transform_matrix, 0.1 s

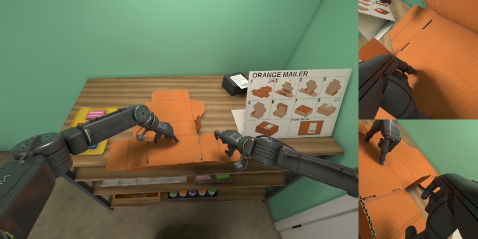R 462 -187 73, 23 12 -97, 85 47 26, 31, tips 13 9 91, 13 70 92, 6 37 62, -8 34 56, -17 33 50. L 535 34 11, 0 2 -100, -3 100 2, 59, tips 12 8 103, 13 -90 103, 5 -37 62, -9 -33 56, -17 -32 50. Base. Head -3 49. Camera 128 -4 631, 65 -3 -76, -5 -100 0
right matrix: -0.483 0.846 0.227 0.462 0.876 0.467 0.122 -0.187 -0.002 0.258 -0.966 0.073; gripper: 0.031; thumb: 0.013 0.009 0.091; index: 0.013 0.070 0.092; middle: 0.006 0.037 0.062; ring: -0.008 0.034 0.056; little: -0.017 0.033 0.050
left matrix: -0.999 -0.032 0.004 0.535 -0.032 0.999 0.020 0.034 -0.005 0.020 -1.000 0.011; gripper: 0.059; thumb: 0.012 0.008 0.103; index: 0.013 -0.090 0.103; middle: 0.005 -0.037 0.062; ring: -0.009 -0.033 0.056; little: -0.017 -0.032 0.050
base: 0.000 0.000 0.000
head: -0.052 0.861

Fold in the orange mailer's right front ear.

right matrix: -0.314 0.900 0.303 0.403 0.949 0.299 0.096 -0.220 -0.004 0.318 -0.948 0.050; thumb: 0.012 0.009 0.091
left matrix: -1.000 -0.030 0.000 0.533 -0.030 0.999 0.025 0.034 -0.001 0.025 -1.000 0.002; thumb: 0.016 0.006 0.103; index: 0.015 -0.097 0.099; ring: -0.009 -0.034 0.056; little: -0.018 -0.032 0.051
